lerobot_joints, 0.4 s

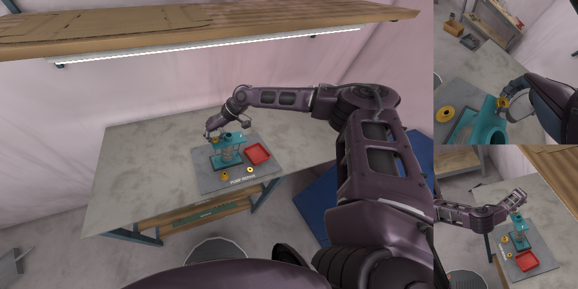R joints 95 38 -107 94 120 -48 -48, 491 -50 1093, 0 -1 -100, 2 100 -1, 19, tips 15 23 104, 20 55 105, 5 55 105, -9 34 48, -18 34 43. Torso joints 808. Base. Head -7 52. Camera 125 -12 1523, 62 -7 -78, -12 -99 0
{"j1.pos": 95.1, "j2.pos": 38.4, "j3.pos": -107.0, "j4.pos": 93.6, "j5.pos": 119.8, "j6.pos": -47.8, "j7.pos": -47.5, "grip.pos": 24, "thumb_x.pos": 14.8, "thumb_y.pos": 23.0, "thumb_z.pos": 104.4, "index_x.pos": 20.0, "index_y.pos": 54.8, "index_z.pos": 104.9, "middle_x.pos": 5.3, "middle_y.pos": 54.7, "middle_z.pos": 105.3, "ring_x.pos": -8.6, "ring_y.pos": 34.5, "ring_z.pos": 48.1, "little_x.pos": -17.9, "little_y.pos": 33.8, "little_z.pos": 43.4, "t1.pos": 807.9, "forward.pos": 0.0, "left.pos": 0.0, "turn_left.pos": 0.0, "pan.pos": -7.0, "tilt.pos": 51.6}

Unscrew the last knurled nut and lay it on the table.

{"j1.pos": 90.0, "j2.pos": 33.3, "j3.pos": -99.6, "j4.pos": 81.6, "j5.pos": 126.9, "j6.pos": -65.8, "j7.pos": -72.8, "grip.pos": 5, "thumb_x.pos": 12.7, "thumb_y.pos": 46.6, "thumb_z.pos": 96.4, "index_x.pos": 18.2, "index_y.pos": 43.6, "index_z.pos": 101.3, "middle_x.pos": 5.1, "middle_y.pos": 42.5, "middle_z.pos": 100.2, "ring_x.pos": -8.8, "ring_y.pos": 34.4, "ring_z.pos": 48.3, "little_x.pos": -17.8, "little_y.pos": 34.5, "little_z.pos": 43.4, "t1.pos": 807.9, "forward.pos": 0.0, "left.pos": 0.0, "turn_left.pos": 0.0, "pan.pos": -7.0, "tilt.pos": 51.6}
